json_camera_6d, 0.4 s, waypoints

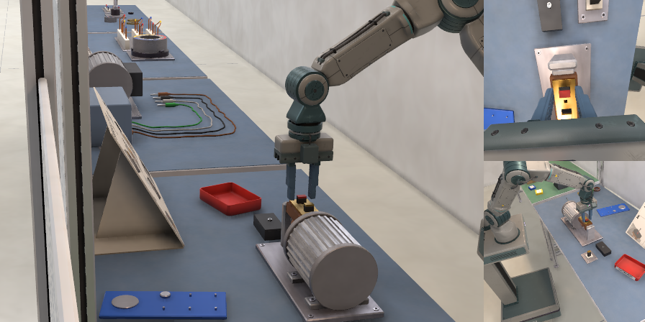R 122 65 1654, -2 95 31, 97 -5 25, 34. Base. Camera 1570, 3 -95 -31
{"arm": {"position": [0.122, 0.065, 1.654], "rotation": [-0.251, -0.302, 0.920, 0.968, -0.054, 0.247], "gripper": 0.034}, "base": [0.000, 0.000, 0.000]}

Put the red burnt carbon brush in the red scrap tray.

{"arm": {"position": [0.122, 0.072, 1.656], "rotation": [-0.252, -0.302, 0.919, 0.967, -0.052, 0.248], "gripper": 0.034}, "base": [0.000, 0.000, 0.000]}
